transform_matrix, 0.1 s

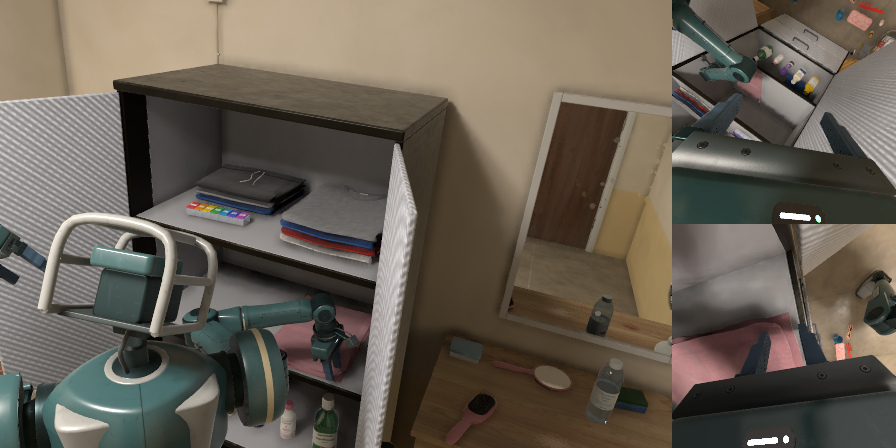R 290 -495 851, -3 -21 -98, -69 71 -13, 40. L 363 187 1213, 11 -62 -78, 61 66 -44, 110. Camera -732 6 1799, 83 -38 -41, -38 -92 8
right matrix: -0.723 -0.690 -0.032 0.290 -0.670 0.712 -0.209 -0.495 0.167 -0.130 -0.977 0.851; gripper: 0.040
left matrix: -0.784 0.611 0.108 0.363 0.429 0.659 -0.618 0.187 -0.449 -0.438 -0.779 1.213; gripper: 0.110

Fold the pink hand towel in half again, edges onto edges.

right matrix: -0.731 -0.682 0.014 0.288 -0.662 0.704 -0.256 -0.496 0.165 -0.197 -0.966 0.834
